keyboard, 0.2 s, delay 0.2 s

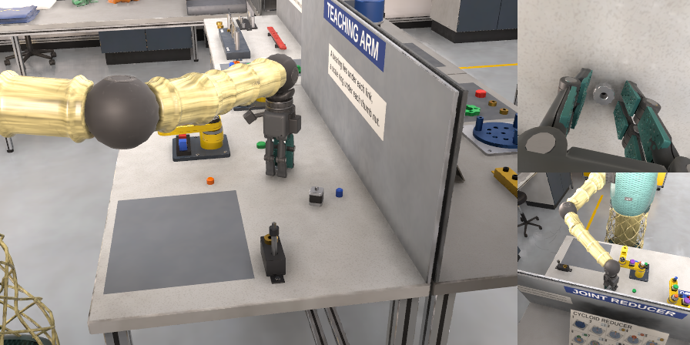R 38 630 1236, 1 100 0, 37 0 93, 42. Base. Camera 652, -1 47 88, 100 2 0

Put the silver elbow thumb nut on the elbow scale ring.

> x26
